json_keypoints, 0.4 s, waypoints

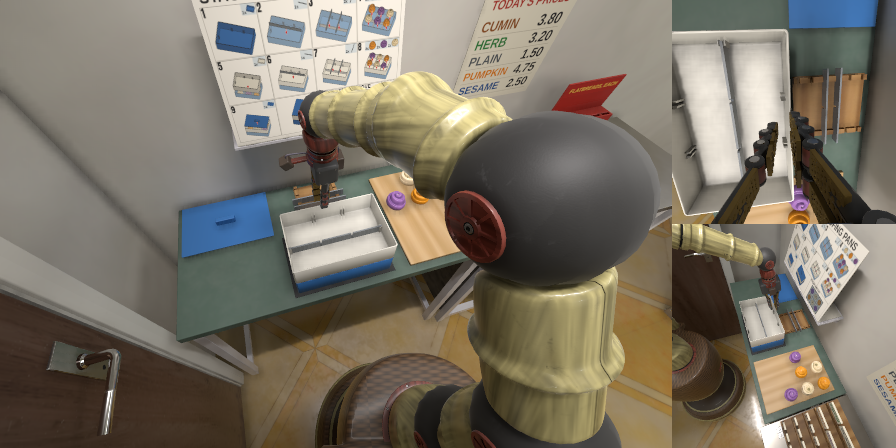R 544 211 177, 11 3 -99, 96 25 11, 15. Base. Camera 47 191 768, 57 -2 -82, -3 -100 0
{"arm": {"points": [530.4, 207.7, 296.5, 526.7, 206.8, 175.3, 560.3, 215.6, 179.2]}, "base": [0.0, 0.0, 0.000]}

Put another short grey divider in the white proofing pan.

{"arm": {"points": [591.9, 240.6, 258.9, 602.1, 243.5, 138.1, 635.1, 252.0, 146.2]}}
